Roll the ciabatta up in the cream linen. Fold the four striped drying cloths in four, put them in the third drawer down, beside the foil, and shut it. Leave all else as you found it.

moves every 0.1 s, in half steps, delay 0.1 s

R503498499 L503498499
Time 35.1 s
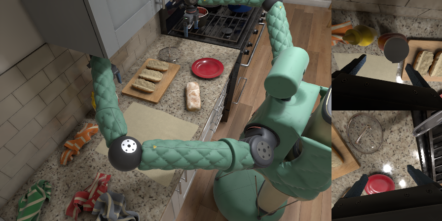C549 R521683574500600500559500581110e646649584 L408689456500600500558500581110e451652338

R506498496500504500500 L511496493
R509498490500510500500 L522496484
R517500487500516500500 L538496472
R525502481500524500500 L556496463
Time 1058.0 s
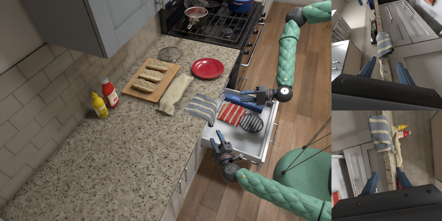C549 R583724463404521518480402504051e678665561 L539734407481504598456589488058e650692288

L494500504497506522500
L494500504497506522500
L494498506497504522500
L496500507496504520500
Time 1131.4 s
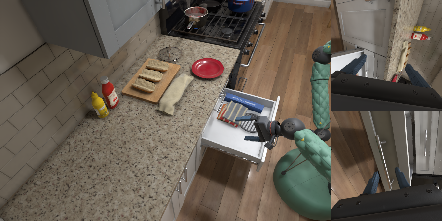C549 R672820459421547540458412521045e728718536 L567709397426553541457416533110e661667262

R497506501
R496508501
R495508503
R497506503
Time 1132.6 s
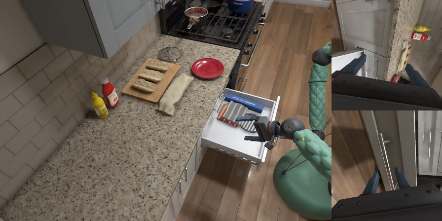C549 R667826461421547540458412521045e726718533 L567709397426553541457416532110e661667262

R492502504
R492502504
R492502506
R492502506
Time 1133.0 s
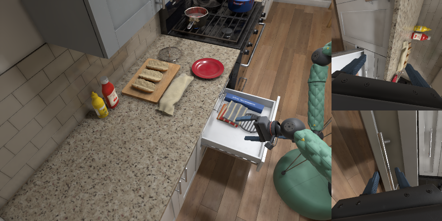C549 R665827462421547540458412521045e725718533 L567709397426553541457416533110e661667262

R492502506
R492500504
R497498503
hold
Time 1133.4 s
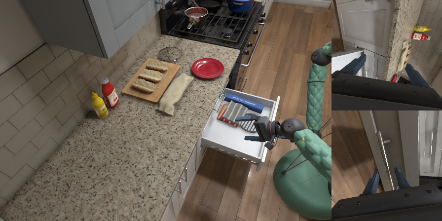C549 R663828463421547540458412521045e725718533 L567709397426553541457416533110e661667262

hold
hold
R502498501500502500494
hold
hold
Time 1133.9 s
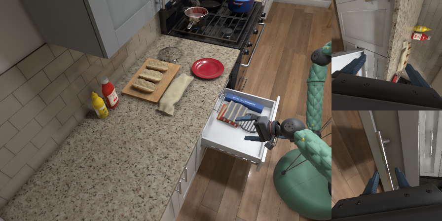C549 R664828463422547541458412521039e725718533 L567709397426553541457416533110e661667262

R502498501500500500494
hold
R500498500499500502494
hold
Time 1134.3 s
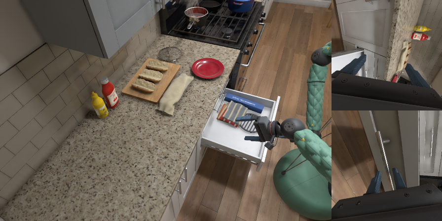C549 R664828463422547541458412521027e725718533 L567709397426553541457416533110e661667262

R502498501500500500494
hold
R502498501500500500494
hold
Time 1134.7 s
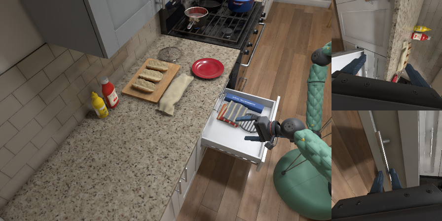C549 R663827464421546541459411521016e725718533 L567709397426553541457416533110e661667262

R504502499498498499494
hold
R505504497499500497496
hold
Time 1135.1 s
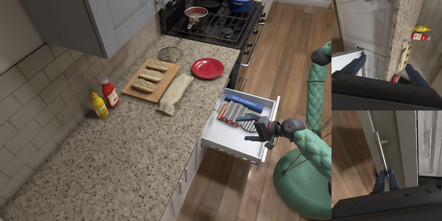C549 R663827464421546541459411521012e725718533 L567709397426553541457416533110e661667262

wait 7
R503504499
R497502503500500500500
R487498508
R470496516499500502500
R457494524
R452494525
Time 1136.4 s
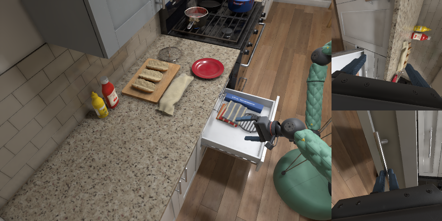C549 R660827465421546540459411521012e724717534 L567709397426553541457416532110e661667262

R454492525
R455494523499500502500
R455494523
R457494524
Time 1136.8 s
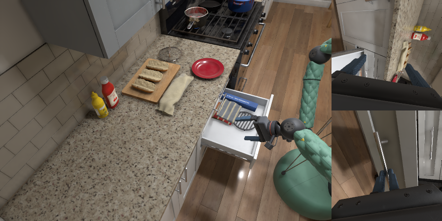C549 R650827470421546540459411521012e721715536 L567709397426553541457416533110e661667262

R455494523
R455494523
R455494523500500500500
R457494524
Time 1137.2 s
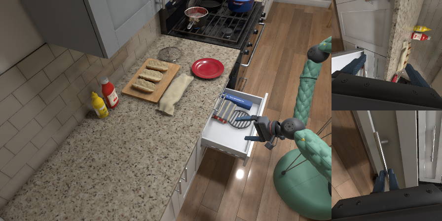C549 R640827475421547540458412521012e718713537 L567709397426553541457416533110e661667262

R457494524
R457494524
R455494523
R457496524
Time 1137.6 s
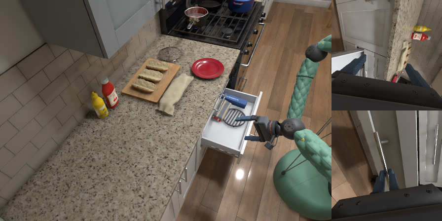C549 R632827480421547540458412522012e715712537 L567709397426553541457416533110e661667262

R457496522
R457496522
R457496524
R455496523500500500500
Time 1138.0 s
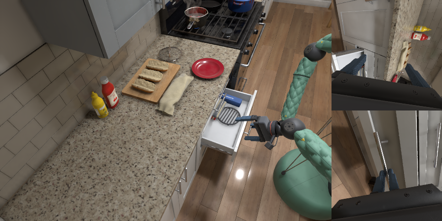C549 R623827484421547540458412522012e712711537 L567709397426553541457416533110e661667262

R457496522
R459496523
R457496522
R457496522
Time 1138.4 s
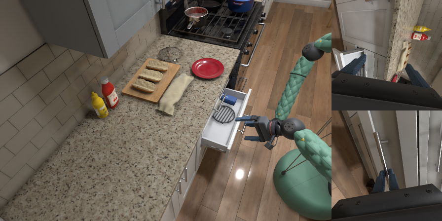C549 R613827489422548540458412522012e708709536 L567709397426553541457416533110e662667262

R457496522
R457496522
R457496522
R457496522
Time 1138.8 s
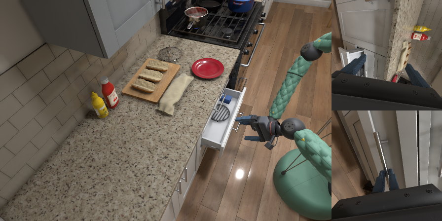C549 R604827494422548540458412522012e705708535 L567709397426553541457416533110e662667262

R459496523
R460496521
R460496521
R457496522
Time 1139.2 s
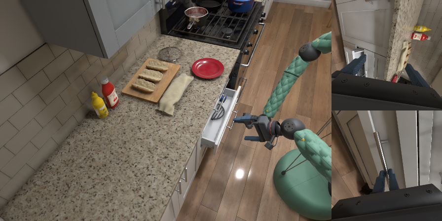C549 R595827499422548540458412522012e701707533 L567709397426553541457416533110e662667262

R457496522
R457496522
R460496521
R462496519
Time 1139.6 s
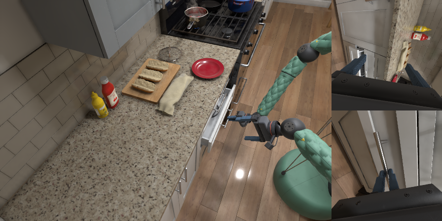C549 R585827503422548540458412522012e697706529 L567709397426553541457416533110e662667262

R467496519
R475496513
R485496508
hold
